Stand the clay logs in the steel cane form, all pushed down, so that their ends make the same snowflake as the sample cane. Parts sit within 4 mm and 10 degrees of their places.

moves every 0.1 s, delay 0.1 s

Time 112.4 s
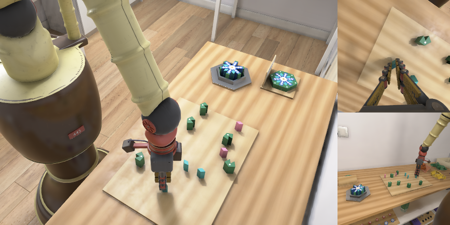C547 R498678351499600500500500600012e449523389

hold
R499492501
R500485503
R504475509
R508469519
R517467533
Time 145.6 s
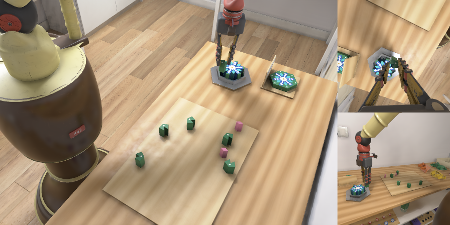C547 R555664475499600499400499506027e473530455

R500501502
hold
hold
R499501500500501500500
R499504500501502500500
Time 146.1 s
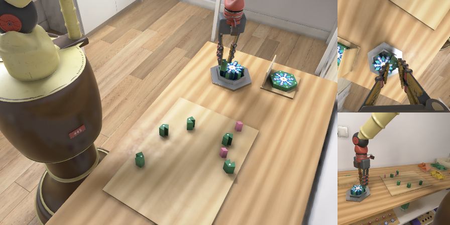C547 R556666478500600500400500499027e474532456

R499505500
R498505499
R499505500
R500506501
R502506502500499500500
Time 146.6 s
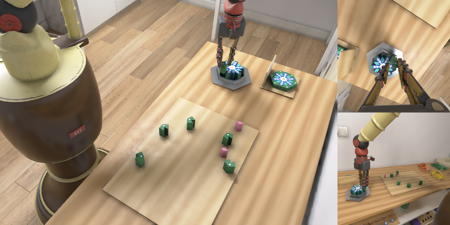C547 R556669478499600501400499501027e476534456

R503506502
R502505501
R500504501
R499503500500499499500
R498503500
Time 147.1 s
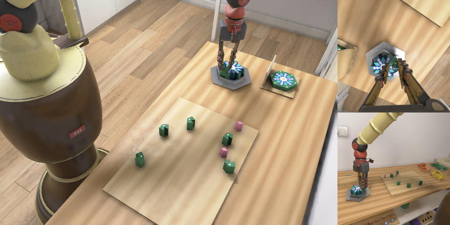C547 R557673479499600500400499500027e478537457

R498505500
R498504500
R498502500
hold
hold
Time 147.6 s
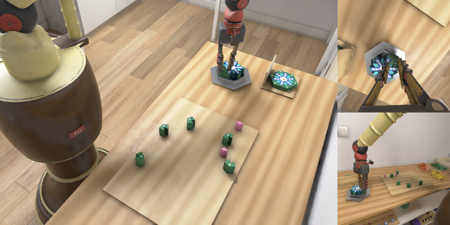C547 R557676479500600500400500499027e478538457

hold
R499498500500500500510
hold
hold
hold
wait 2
